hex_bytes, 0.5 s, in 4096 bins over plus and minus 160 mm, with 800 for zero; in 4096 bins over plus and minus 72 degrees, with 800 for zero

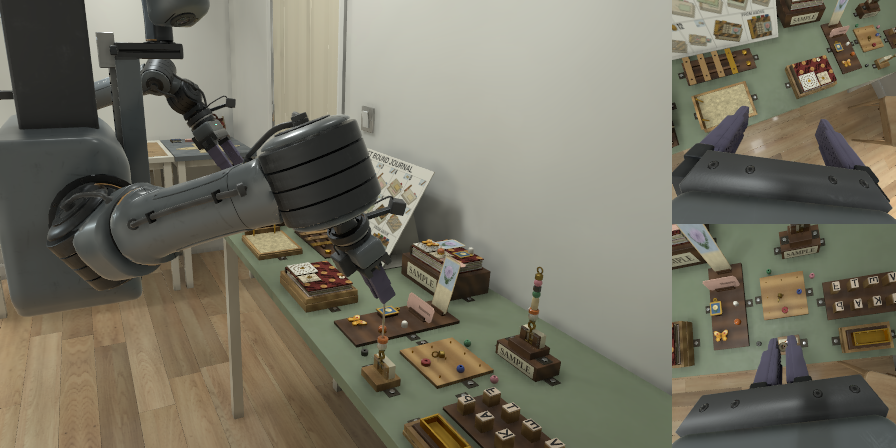R 88 399 845, 44 87 23, 46 0 -89, 12. L -258 293 1358, 58 81 -10, -9 -5 -99, 94. Base. Camera 572, 1 31 95, 100 -2 0

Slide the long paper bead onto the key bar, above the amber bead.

7CC802864800800800E64800800800800800800000800800800
